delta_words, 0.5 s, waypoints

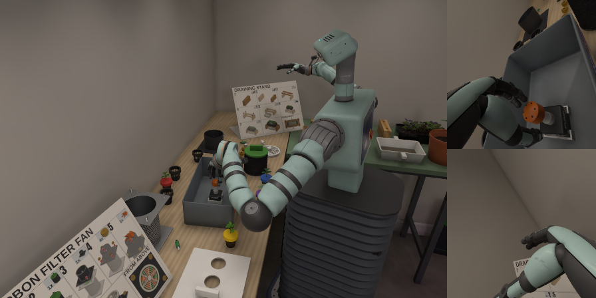R 316 441 1729, -92 15 -36, -37 -5 93, 81, tips 13 -10 103, 18 89 104, 3 90 105. L -36 721 1098, -7 100 -1, 49 3 -87, 46, tips 13 -10 104, 21 -68 105, 6 -69 105. Base. Camera 829, 0 47 88, 100 1 0

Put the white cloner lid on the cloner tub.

R right 0 L right 6 up 41 near 80 tipnear 3 cw 7 tipleft 6 open 1t500501500m500499500 B500500500
